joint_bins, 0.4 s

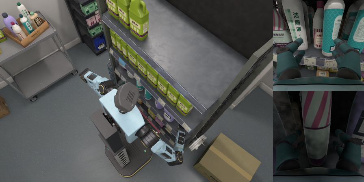R joints 17 43 -53 83 50 26 84, 573 -165 72, 86 51 0, 51 -86 0, 84, tips 18 -50 131, 19 50 131, -19 50 131, -19 -50 131. L joints -30 72 -58 125 89 88 40, 286 305 103, 99 13 -1, 13 -99 0, 78, tips 19 47 131, 19 -47 132, -19 -47 131, -19 48 131. Torso joints 733. Base. Camera -173 -464 1655, 28 39 -88, 78 -63 -3

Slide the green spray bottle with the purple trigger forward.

134 124 125 122 126 127 131 192 128 128 128 128 128 128 128 128 128 128 128 128 128 128 128 128 128 128 128 179 128 128 128 128 128 128 128 128 128 128 128 128 128 128 128 128
